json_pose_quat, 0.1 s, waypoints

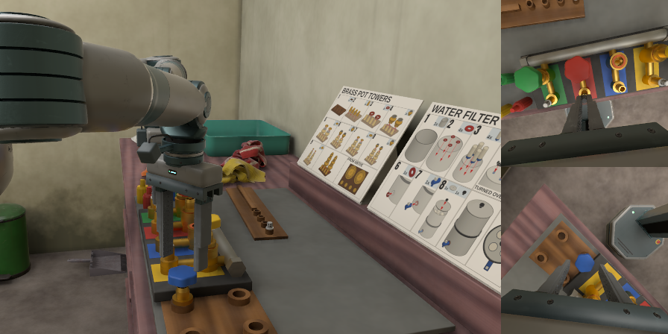R 454 -333 934, 0 0 -100, -59 80 1, 70. L 443 -30 940, 0 0 -100, -5 -100 0, 12. Base. Camera 344 -1045 1277, 29 92 -25, 96 -29 4
{"right": {"position": [0.454, -0.333, 0.934], "rotation": [0.002, 0.313, -0.950, -0.003], "gripper": 0.070}, "left": {"position": [0.443, -0.030, 0.940], "rotation": [0.001, 1.000, -0.025, -0.002], "gripper": 0.012}, "base": [0.000, 0.000, 0.000]}

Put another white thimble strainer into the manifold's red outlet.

{"right": {"position": [0.454, -0.333, 0.920]}, "left": {"position": [0.443, -0.030, 0.934], "rotation": [0.002, 1.000, -0.029, 0.002], "gripper": 0.009}}
